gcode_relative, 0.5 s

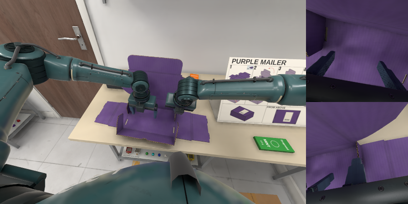R 489 -22 78, 43 7 -90, 1 -100 -7, 0. L 464 126 37, 11 0 -99, -4 -100 -1, 99. Base. Head 11 46. Camera 107 15 502, 68 13 -72, 19 -98 0

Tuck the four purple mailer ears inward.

T1 G91 G1 X0.0 Y0.0 Z0.0 A0.0 B0.0 C0.0 S0.3
T2 G91 G1 X-14.5 Y22.8 Z71.7 A0.9 B2.0 C-38.7 S86.9
